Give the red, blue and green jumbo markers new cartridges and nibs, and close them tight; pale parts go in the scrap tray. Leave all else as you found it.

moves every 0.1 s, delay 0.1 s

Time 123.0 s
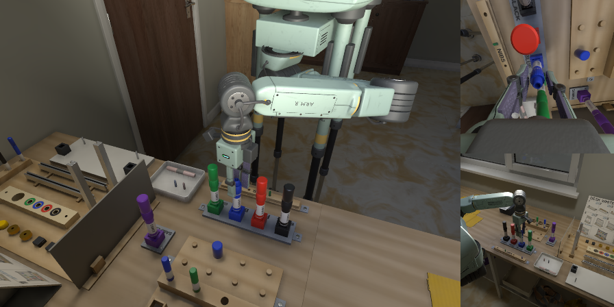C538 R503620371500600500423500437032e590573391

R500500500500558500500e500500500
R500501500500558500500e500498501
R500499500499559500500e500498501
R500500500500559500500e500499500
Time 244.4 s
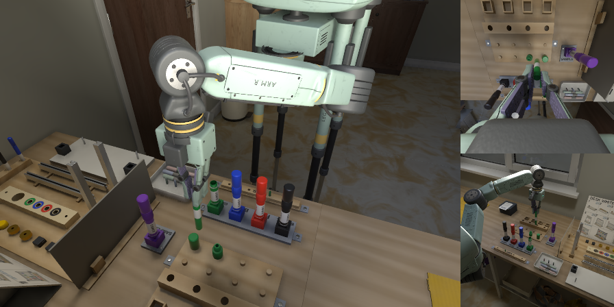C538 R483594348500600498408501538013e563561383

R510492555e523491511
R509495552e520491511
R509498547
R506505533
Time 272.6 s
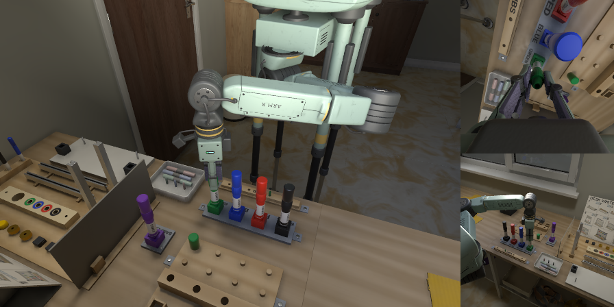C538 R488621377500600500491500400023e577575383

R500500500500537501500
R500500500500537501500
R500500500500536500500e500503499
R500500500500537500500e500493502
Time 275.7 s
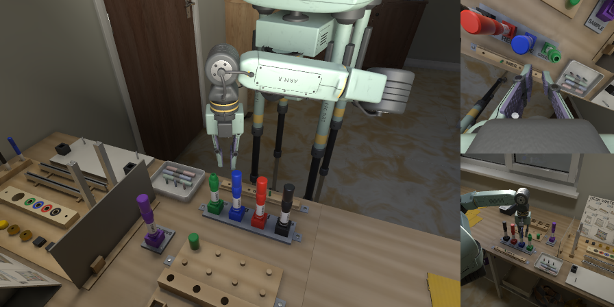C538 R503613389500600499400500506018e590568392

R543521520501516500500e544511532
R542527511501515500500e542516533
R539531503501514500500e535526529
R534536492501513499500
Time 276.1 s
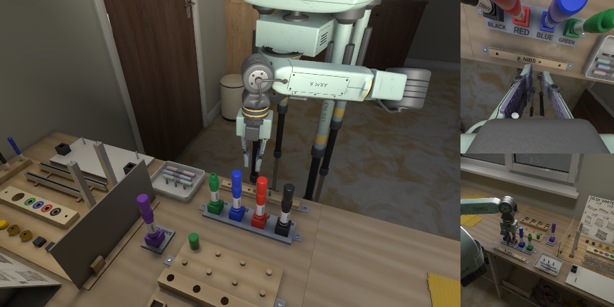C538 R519623393499600500403499526018e607576406

R527537484500511499500
R517532484500508499500
R508524488500505500500
R503513494
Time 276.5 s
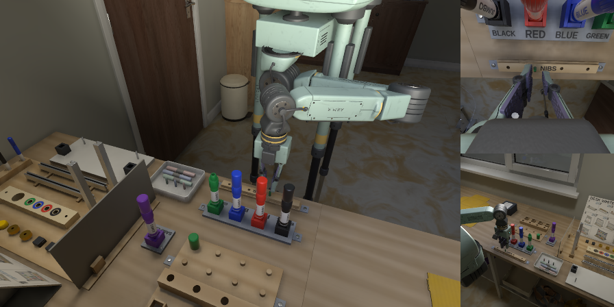C538 R527637387499600500407499538018e613588411

R501504498
hold
hold
R499505500
R499510500
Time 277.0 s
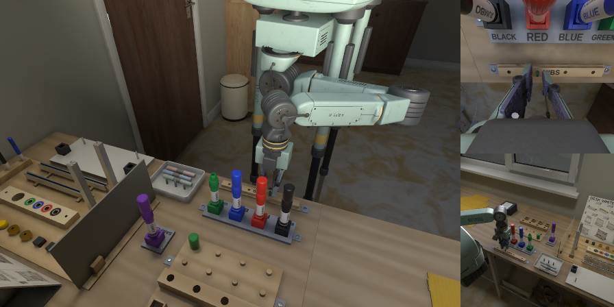C538 R527638387500600500407500538018e613589411

R500512500
R500510500500500499482
R500506500
R500503500
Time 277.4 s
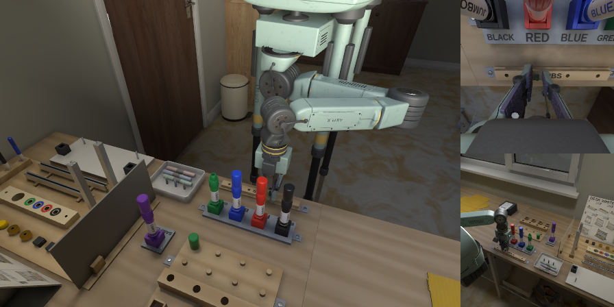C538 R527642387500600500407500538014e613590410

hold
hold
R500491500
R498480501
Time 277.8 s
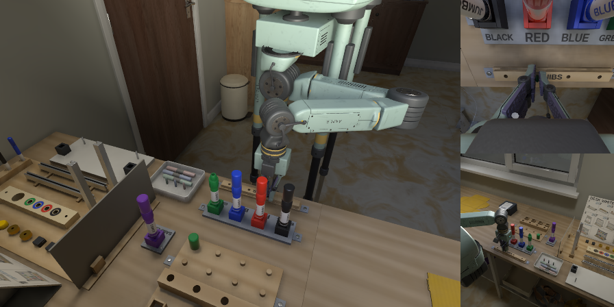C538 R527642387500600500407500538005e613590410

R489469504
R479461506
R470459504500500500500
R465461500
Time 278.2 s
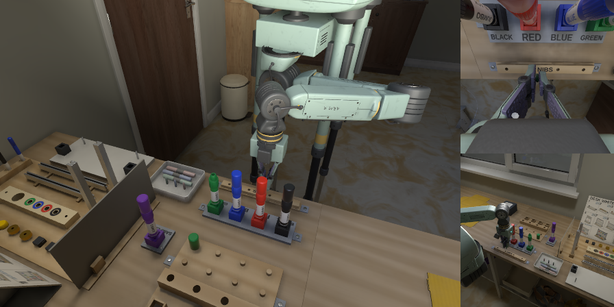C538 R519626389501600500407501538005e607580404

R461464494
R460468489
R459470485500500501500
R460473482
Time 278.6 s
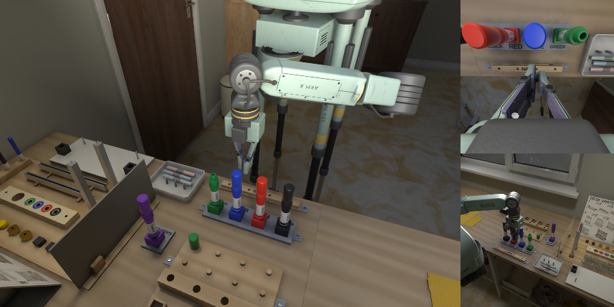C538 R504613385501600500407501538005e590569392

R462479479
R467487480e468488487
R477496485e479493492
R490505493
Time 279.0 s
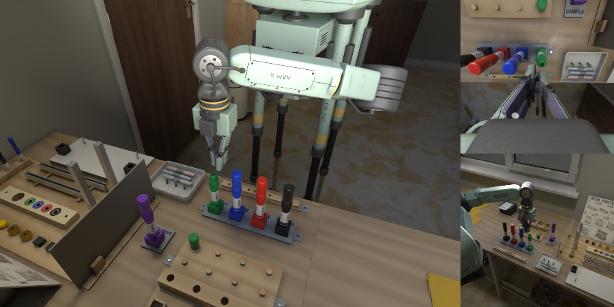C538 R489605377500600500407500538005e576564386

R497506497
R500503499
hold
hold
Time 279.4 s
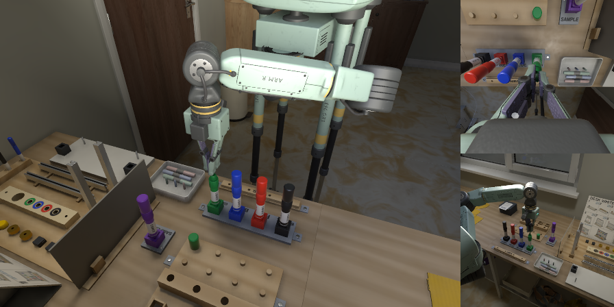C538 R488607376500600500407500538005e576564386

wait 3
R500504499
R500508498
R500510499
R500510500
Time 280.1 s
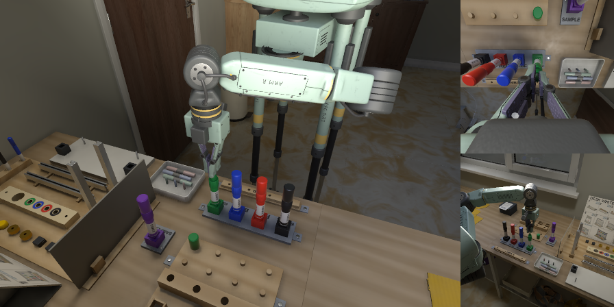C538 R488610376500600500407500538005e576566385

R500512500
R500512500
R500511500
hold
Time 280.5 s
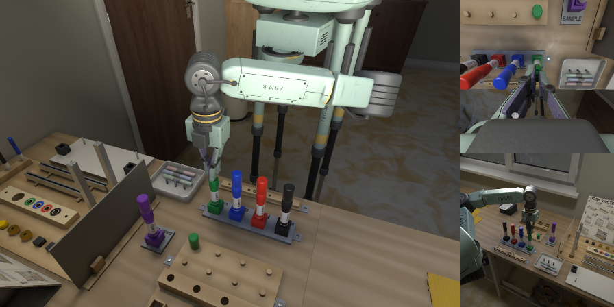C538 R488612376500600500407500538005e576567385

hold
R501504499
R501499499
R500498499
hold
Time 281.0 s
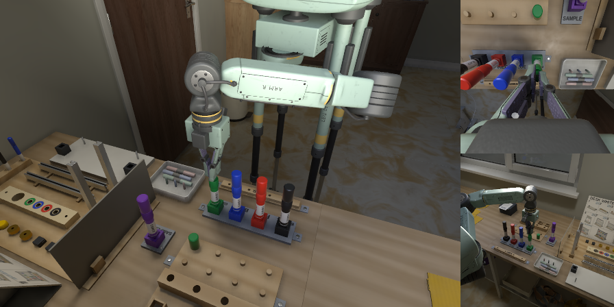C538 R488612376500600500407500538005e576567385

hold
R500499500500500500512
R500501500
hold
hold
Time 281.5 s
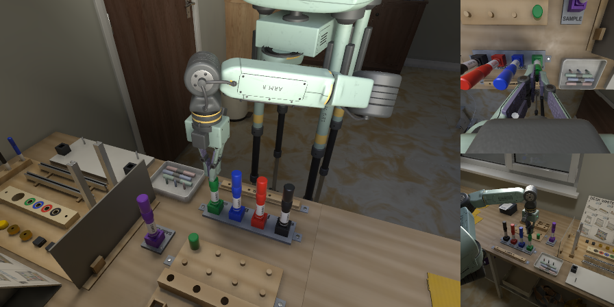C538 R488612376500600500407500538016e576567385

hold
hold
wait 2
R500492500
R500485499
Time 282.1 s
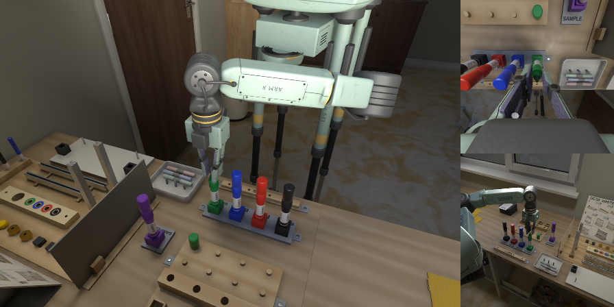C538 R488611376500600500407500538018e576567385

R497486493
R494495485500500500519
R489508473
R485520465
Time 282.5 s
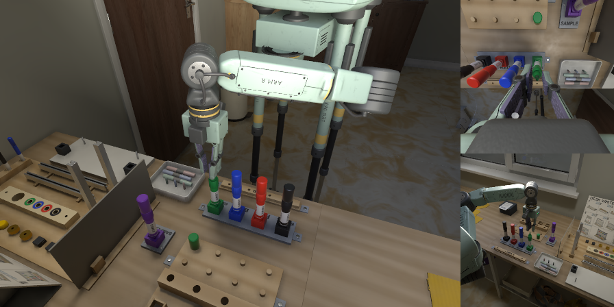C538 R486608371500600500407500538019e572566384

R484530463
R485536465
R487540469
R488541473
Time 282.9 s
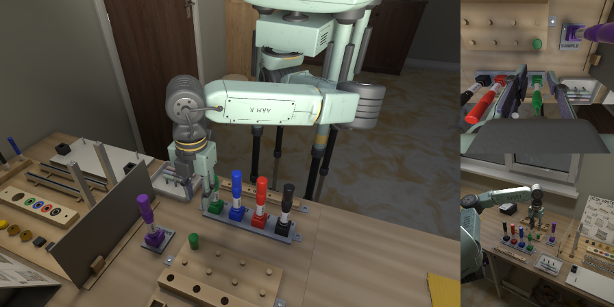C538 R479623354500600501407500538037e565574379

R492537481
R495528489
R498516495
hold
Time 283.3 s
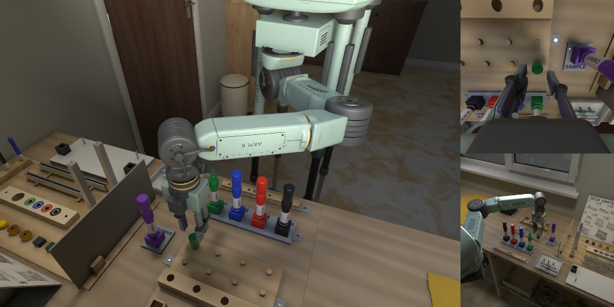C538 R476634349500600500407500538037e562580377

hold
hold
R500509500
R500519500
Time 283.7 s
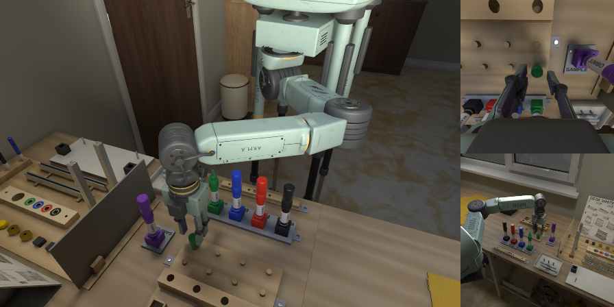C538 R476636349500600500407500538037e562581377

R500524500
R500522500500500500463
R500514500
hold
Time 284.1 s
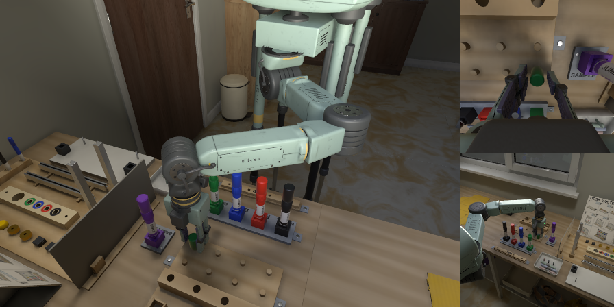C538 R476644349500600500407500538033e562585376

R500501500
hold
hold
R500491500
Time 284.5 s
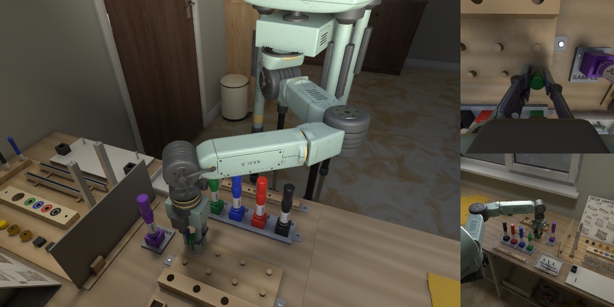C538 R476645349500600500407500538023e562585376

R500481501
R503469507
R506461513
R508457519
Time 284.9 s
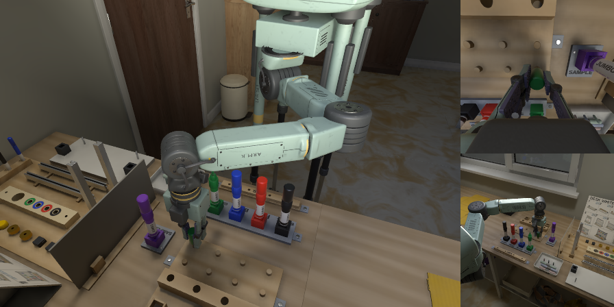C538 R477633351500600499407500538023e564579378

R509458522
R510459525
R511461528
R513464530
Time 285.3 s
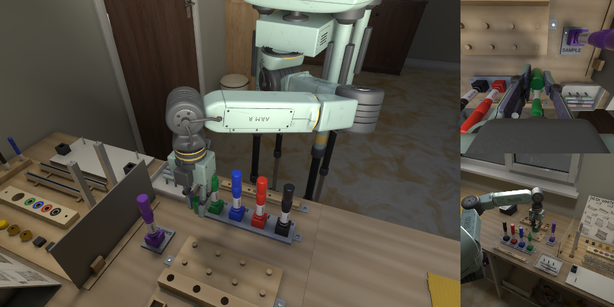C538 R481617360500600499407500538023e569570381

R514467532
R513475532
R512483529
R508495519
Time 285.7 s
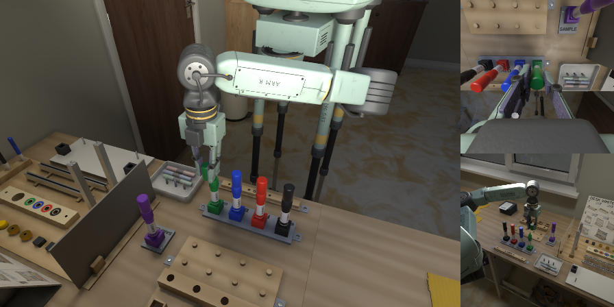C538 R487605374500600499407500538023e575564386

R503505509
hold
R500503501
hold
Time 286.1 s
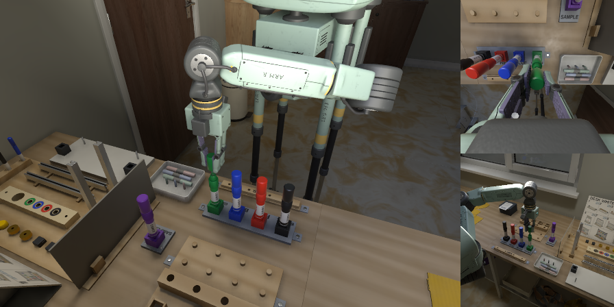C538 R488606378500600500407500538023e576564386

hold
hold
R500508499
R500517499e503506499
R500520499e504507499
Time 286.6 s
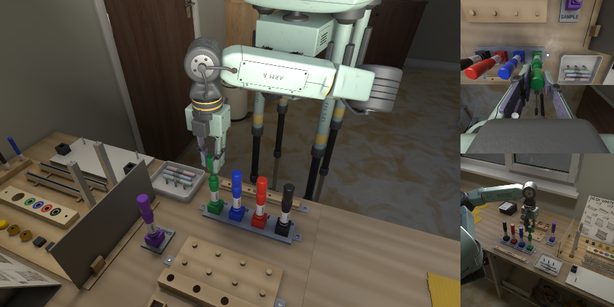C538 R488609377500600500407500538023e576566386

R500518500e503507499
R500515500
R500514500
R500511500
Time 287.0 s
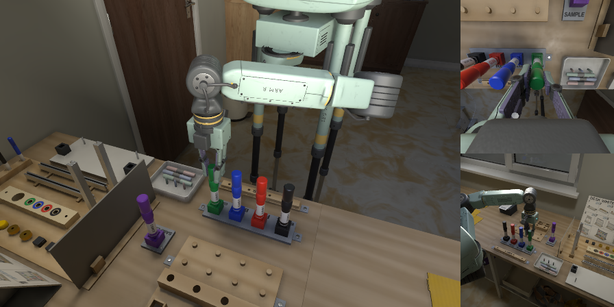C538 R488614377500600500407500538023e577568385

R500511500
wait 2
R500504500
R500499500
R500498499
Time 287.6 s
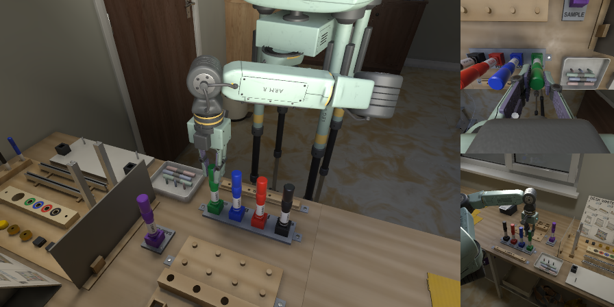C538 R488614377500600500407500538023e577568385

hold
R500498500
hold
R500498500499501500514
R500500500
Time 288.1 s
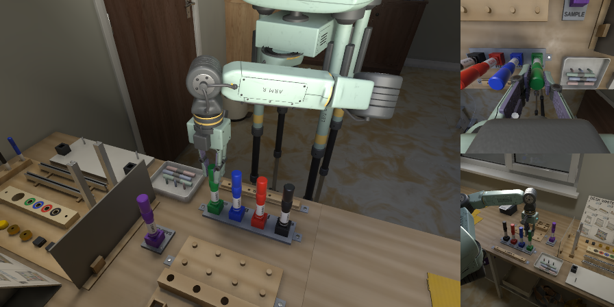C538 R488614377500600500408500538023e577568385

R500501500500500500500
hold
hold
hold
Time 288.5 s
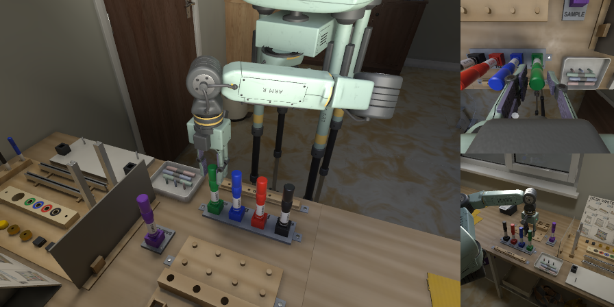C538 R488614377500600500408500538037e577568385

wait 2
R500492500
R500482500500500500523
R501469500
R502461501
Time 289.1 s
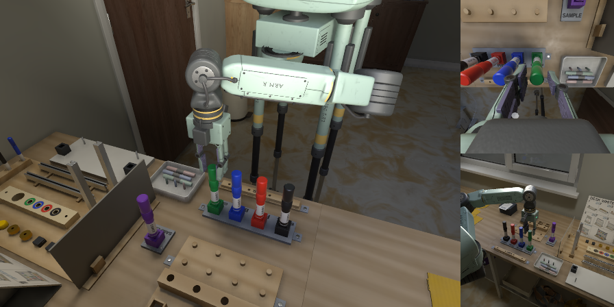C538 R488607377500600500408500538045e576565386

R507457503
R513459506
R521464510
R526471514e519488516
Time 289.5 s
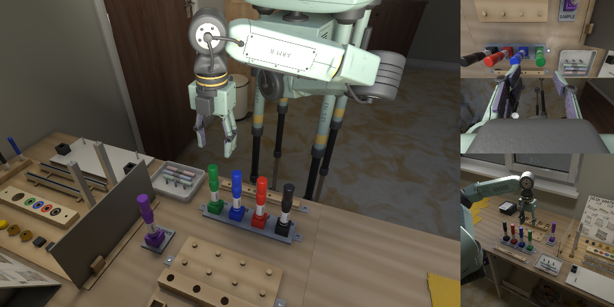C538 R494590380500600500408500538060e579558390

R524482512
R518491509
R510498505
hold
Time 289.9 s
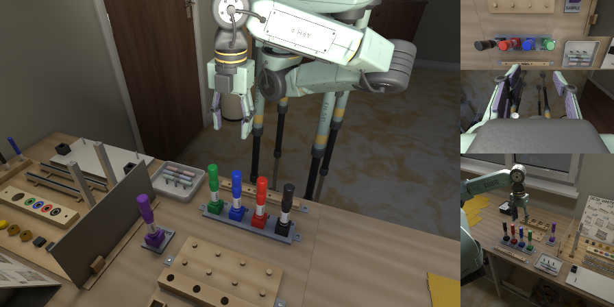C538 R502584384500600500408500538060e585556395

hold
hold
hold
hold
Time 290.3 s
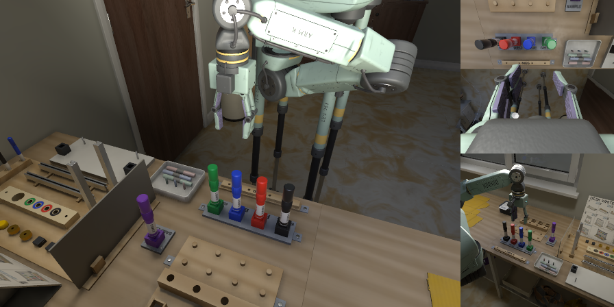C538 R502585384500600500408500538060e585556394

hold
hold
hold
hold
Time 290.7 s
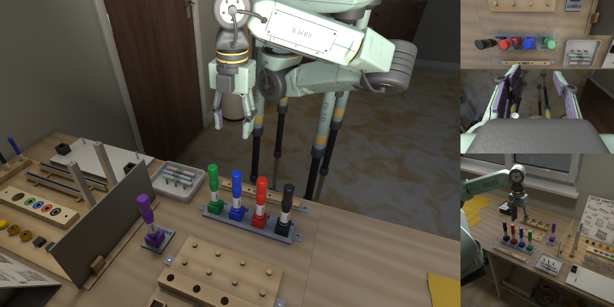C538 R501585384500600500408500538060e585556394

hold
hold
hold
hold
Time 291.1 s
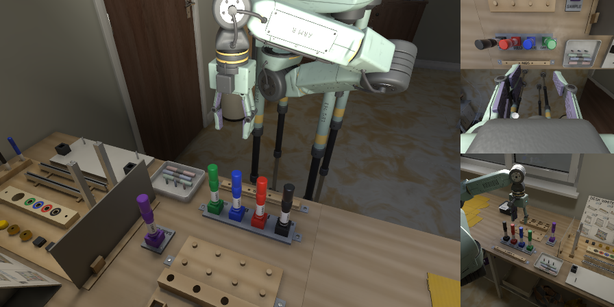C538 R501585384500600500408500538060e585556394

done
